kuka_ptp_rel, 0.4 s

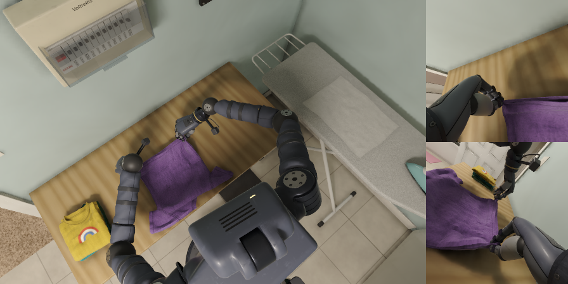R joints 52 41 -72 74 112 -46 -69, 566 -144 67, 5 20 -98, 25 95 21, 0, tips 17 37 125, 22 50 126, 8 50 127, -13 46 122, -27 49 110. L joints 39 16 -47 84 14 -91 67, 576 108 72, -18 -9 -98, -88 -42 20, 0, tips 16 -46 123, 23 -53 126, 7 -46 125, -13 -47 122, -28 -49 109. Torso joints 801. Base. Camera 81 70 1266, 30 -24 -92, -62 -78 0

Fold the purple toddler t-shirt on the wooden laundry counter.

R: PTP_REL {A1 3.52, A2 1.87, A3 -0.98, A4 3.23, A5 -0.03, A6 -0.17, A7 4.49}
L: PTP_REL {A1 0.85, A2 1.20, A3 0.88, A4 4.82, A5 0.15, A6 -1.78, A7 -0.55}
